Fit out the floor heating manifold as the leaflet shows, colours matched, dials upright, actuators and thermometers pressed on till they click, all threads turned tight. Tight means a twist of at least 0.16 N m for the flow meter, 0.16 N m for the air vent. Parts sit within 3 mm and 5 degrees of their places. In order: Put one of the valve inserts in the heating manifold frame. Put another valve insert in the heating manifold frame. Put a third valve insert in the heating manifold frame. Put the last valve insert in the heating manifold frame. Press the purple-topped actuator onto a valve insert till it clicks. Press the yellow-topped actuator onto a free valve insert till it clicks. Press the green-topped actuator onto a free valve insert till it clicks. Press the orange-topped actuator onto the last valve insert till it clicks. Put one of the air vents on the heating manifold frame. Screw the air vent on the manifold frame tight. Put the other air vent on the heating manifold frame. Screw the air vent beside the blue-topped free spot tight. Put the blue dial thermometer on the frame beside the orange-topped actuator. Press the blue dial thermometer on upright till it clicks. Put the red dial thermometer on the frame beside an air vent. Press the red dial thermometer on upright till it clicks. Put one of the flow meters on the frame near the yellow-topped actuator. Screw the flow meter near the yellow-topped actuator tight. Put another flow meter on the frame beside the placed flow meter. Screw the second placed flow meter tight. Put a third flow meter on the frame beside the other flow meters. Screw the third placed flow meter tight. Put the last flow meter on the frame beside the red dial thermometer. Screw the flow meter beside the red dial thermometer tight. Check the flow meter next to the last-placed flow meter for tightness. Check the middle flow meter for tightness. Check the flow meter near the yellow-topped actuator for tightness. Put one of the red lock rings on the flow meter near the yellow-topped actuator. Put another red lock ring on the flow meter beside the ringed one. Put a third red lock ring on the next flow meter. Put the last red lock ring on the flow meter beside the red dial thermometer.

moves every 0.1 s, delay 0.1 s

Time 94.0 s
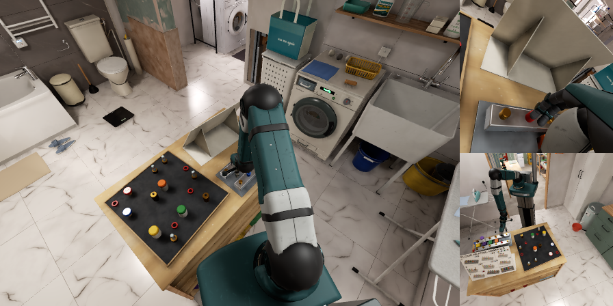C552 R498718391500600501474499597055t515512625i524582625m507582625e514579351 E482552

R451504463499487501500
R451504463499487500500
R451503464500486500500
R451503463500486500500
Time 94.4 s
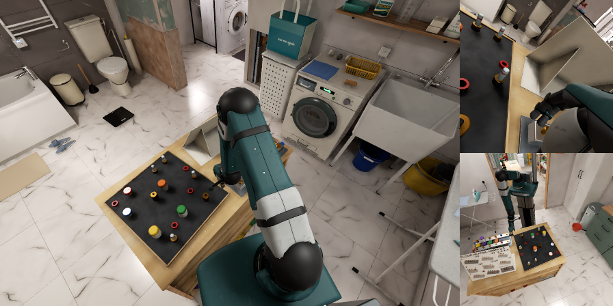C552 R482719378500600500459500591055t515512625i524582625m507582625e500579346 E482552

R451503463500485500500
R451503463500485500500
R451503463500485501500
R452503463499486501500
